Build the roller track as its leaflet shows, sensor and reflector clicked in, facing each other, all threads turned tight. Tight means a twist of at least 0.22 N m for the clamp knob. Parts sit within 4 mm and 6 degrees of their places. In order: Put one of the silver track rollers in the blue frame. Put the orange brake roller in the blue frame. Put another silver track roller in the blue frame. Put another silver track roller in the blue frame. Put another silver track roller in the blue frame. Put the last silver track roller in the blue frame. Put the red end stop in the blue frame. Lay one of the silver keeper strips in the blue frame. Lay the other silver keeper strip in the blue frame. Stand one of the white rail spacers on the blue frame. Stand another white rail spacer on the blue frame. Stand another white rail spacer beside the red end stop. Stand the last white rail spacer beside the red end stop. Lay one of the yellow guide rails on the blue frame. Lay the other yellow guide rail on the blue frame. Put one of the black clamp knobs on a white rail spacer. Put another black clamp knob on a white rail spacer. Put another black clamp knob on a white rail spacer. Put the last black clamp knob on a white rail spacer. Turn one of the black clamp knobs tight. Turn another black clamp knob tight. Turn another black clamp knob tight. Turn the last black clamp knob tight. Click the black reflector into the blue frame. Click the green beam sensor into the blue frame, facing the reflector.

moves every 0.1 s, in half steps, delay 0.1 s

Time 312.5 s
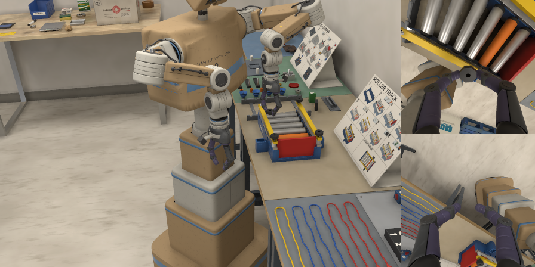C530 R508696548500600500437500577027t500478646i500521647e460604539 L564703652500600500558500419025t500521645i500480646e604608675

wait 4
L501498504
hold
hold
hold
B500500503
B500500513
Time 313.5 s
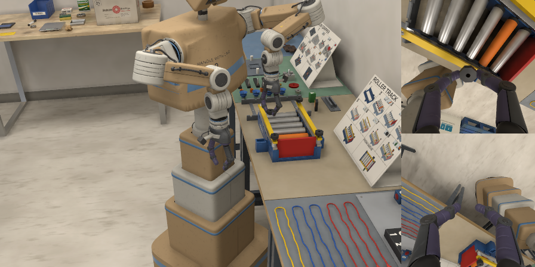C530 R508696548500600500437500577027t500478646i500521647e460604538 L564703652500600500558500419025t500521645i500480646e604608676

B499500526
B499500538
B500500549
B500500560
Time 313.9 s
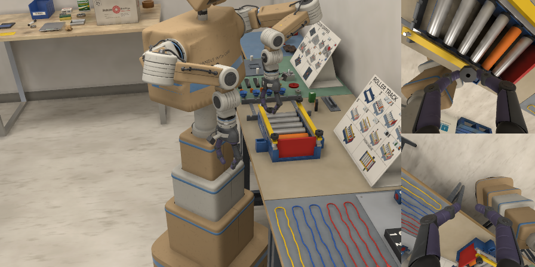C530 R516696549500600500431500573027t500478646i500521647e469604536 L565703657500600500564500423025t500521645i500480646e603608684

B499500566
B499500571
L497498503 B499500574
B499500573
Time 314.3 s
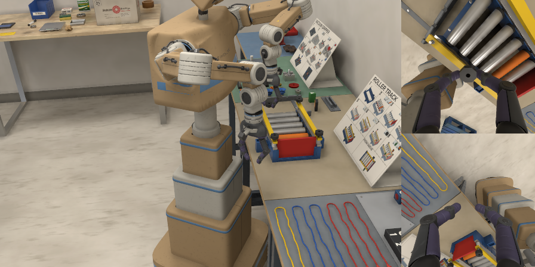C530 R539696555500600500418500558027t500478646i500521647e495604534 L565703671500600500578500438025t500521645i500480646e597608705

B500500568
B500500564
B499500556
B499500545
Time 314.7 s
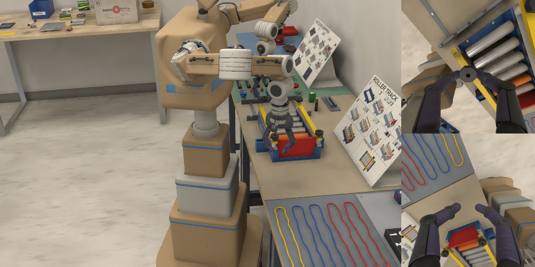C530 R561696567500600500408500539027t500478646i500521647e523604537 L562703685500600500589500455025t500521645i500480646e586608725

B500500534
B500500520
hold
hold
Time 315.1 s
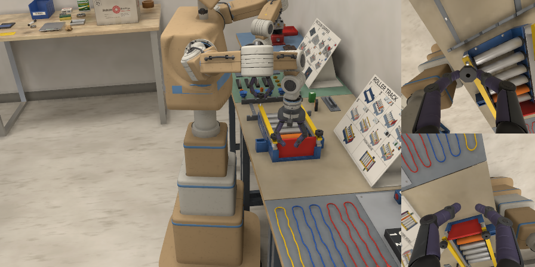C530 R571696575500600500404500529027t500478646i500521647e536604540 L559703692500600500594500465025t500521645i500480646e579608735

B500500500
hold
hold
hold
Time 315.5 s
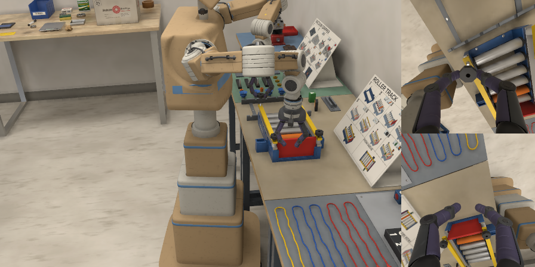C530 R571696575500600500404500529027t500478646i500521647e536604541 L559703693500600500594500465025t500521645i500480646e579608735

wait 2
L498512504500498500500
L498526504
L497528505500498500500
L497522505499498498500
